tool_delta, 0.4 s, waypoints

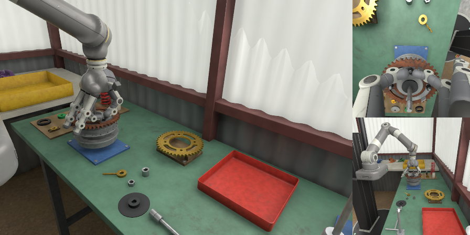R -238 362 718, 1 100 0, -67 0 -74, 6, tips 0 -17 158, 30 110 169, 0 13 160, -30 112 167. Base. Camera 1243, 2 44 90, 100 -5 0

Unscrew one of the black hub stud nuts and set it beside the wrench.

R501500500500500398494t500509495i500493504m500486492r500487507 B500500500
